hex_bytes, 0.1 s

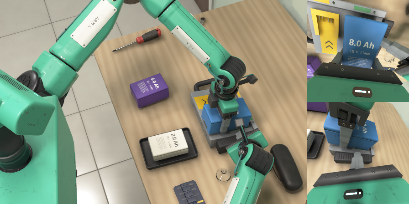R 175 1229 822, -7 61 79, 87 -35 35, 0. L 114 1209 879, -12 99 -3, 27 0 -96, 75. Camera 1291, -6 78 62, 100 8 0

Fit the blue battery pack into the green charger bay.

7FE8017FF800800800FFF8257FB8008008008016F2
